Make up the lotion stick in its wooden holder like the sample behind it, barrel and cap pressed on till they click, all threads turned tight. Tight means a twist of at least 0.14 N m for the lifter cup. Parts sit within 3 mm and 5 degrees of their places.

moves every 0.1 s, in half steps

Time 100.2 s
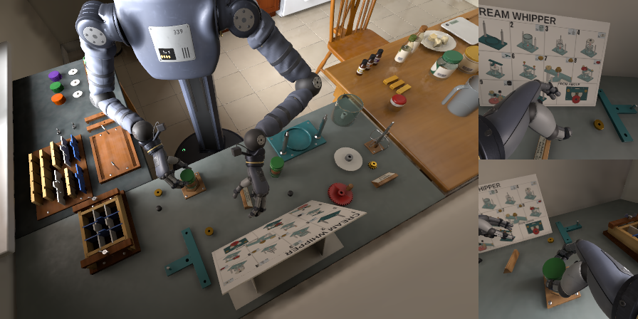C559 R444702353571570493491499400043t518517625i523576625m505574624r489543556l478541551e352681434 L499697323449574456435500576072t515497624i523410625m507410625r490460566l479461559e559662425

hold
Rt505553476m500474490
R500500500500500500500
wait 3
R500502500502498500500t502540487i499480495m499481494
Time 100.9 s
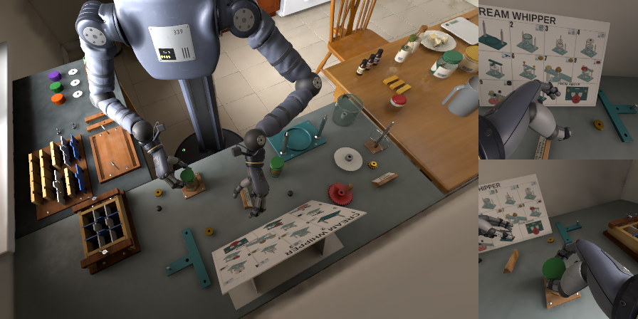C559 R444702353571570493491499400043t519516625i523576625m506574624r489543556l478541551e352681434 L499697323449574456435500576072t515497624i523410625m507410625r490460566l479461559e559662425

R500504502t500512498i500494499m500494499
R500504502502498500500t500499500i500501500m500501500
R500504500502498500500t500498500i499502500m500502500
R500502500502498500500t500498500i499503500m500503500
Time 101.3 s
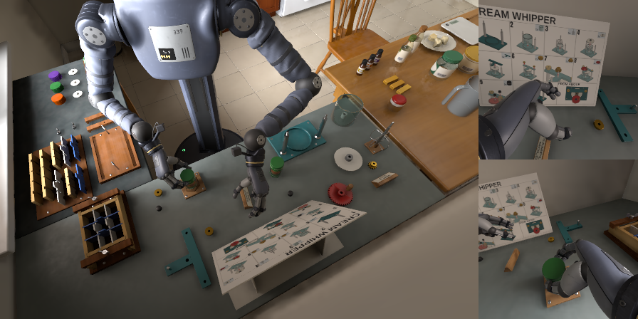C559 R444703353571571495493500400049t519513625i523577625m506576625r489543556l478541551e352681433 L499697323449574456435500576072t515497624i523410625m507410625r490460566l479461559e559662425

R500500500500498500500t500497499i500504500m500504500
R500498500500496500500t498488499i500512500m500513500r500500503l500499501
R498496500t497487499i501515500m500515500r500498506l501498505
R490480501500502500500t497492500i501509500m500510500r500499504l500499504
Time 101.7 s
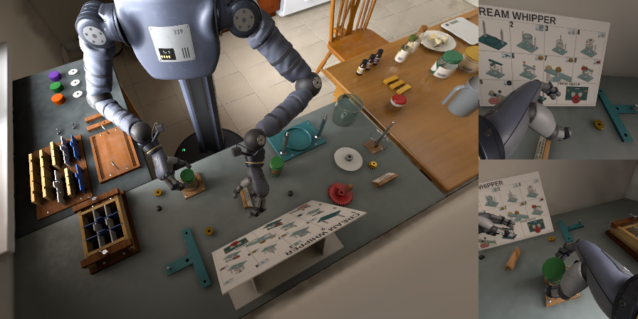C559 R444703353571571496495500400065t518506624i523586626m506585625r490543558l478541551e350680431 L499697323449574456435500576072t515497624i523410625m507410625r490460566l479461559e559662425

R481462504500508500500r500498505l501499506
R487444506500504500500t499501501i500499500
R505434507500498500500r500498503l501499504
R545448508500492500500r500500502l500500502
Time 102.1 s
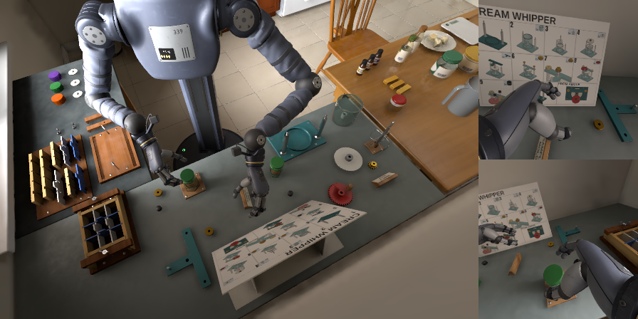C559 R442691354571571495492500400075t515501625i524592625m506592625r490540564l479539558e349679430 L499697323449574456435500576072t515497624i523410625m507410625r490460566l479461559e559662425

R586470509500490500500t500501500r500500502e564526458
R602478509500488500500
R602480509500488500500
R596482508500490500500
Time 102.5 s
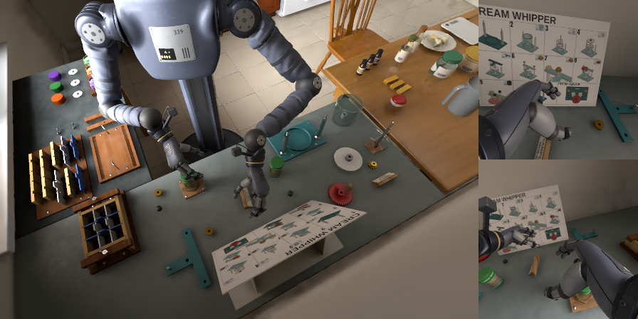C559 R463685356571571501501500400074t515502625i524591625m506592625r490540566l478539560e366685421 L499697323449574456435500576072t515497624i523410625m507410625r490460566l479461559e559662425

R584484509500492500500e573508467
R566486506500492500500e543498461
R546490504e519492460
R522496503500498500500e505494474
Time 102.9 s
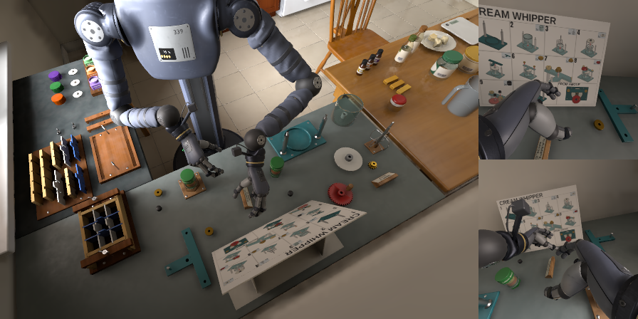C559 R478682358570571505506500400074t515502625i524591625m506592625r490540566l478539560e377685413 L499697323449574456435500576072t515497624i523410625m507410625r490460566l479461559e559662425

Re501500492
hold
hold
hold
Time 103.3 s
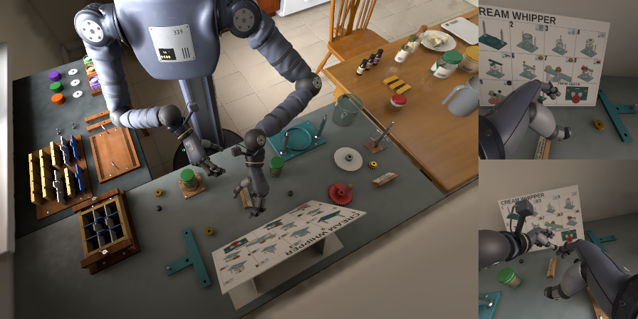C559 R479682358570571505507500400074t515502625i524591625m506592625r490540566l478539560e377685412 L499697323449574456435500576072t515497624i523410625m507410625r490460566l479461559e559662425

hold
hold
hold
hold
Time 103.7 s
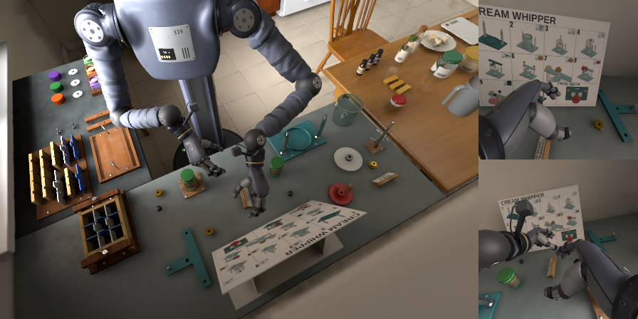C559 R478682358571571505507500400074t515502625i524591625m506592625r490540566l478539560e377685412 L499697323449574456435500576072t515497624i523410625m507410625r490460566l479461559e559662425

hold
hold
hold
hold
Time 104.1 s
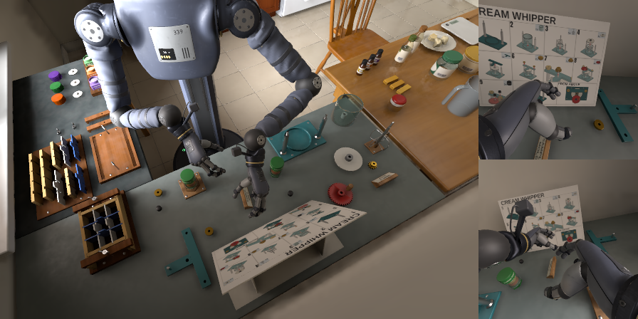C559 R478682358571571505507500400074t515502625i524591625m506592625r490540566l478539560e377685412 L499697323449574456435500576072t515497624i523410625m507410625r490460566l479461559e559662425

done
